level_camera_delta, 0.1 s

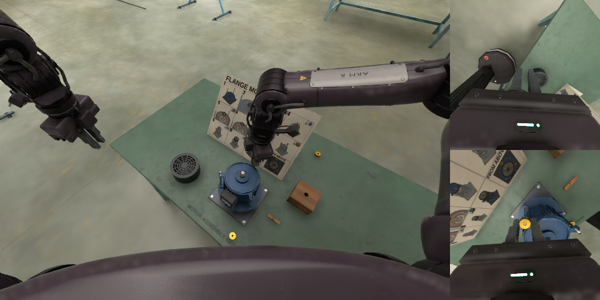R 104 522 321, 0 100 0, 14 0 -99, 24. L -359 398 302, 0 100 0, 17 -1 99, 12. Base. Camera 1480, 0 82 57, 100 0 0

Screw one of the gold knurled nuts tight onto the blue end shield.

R502500499499554500490 L500500500 B500500500
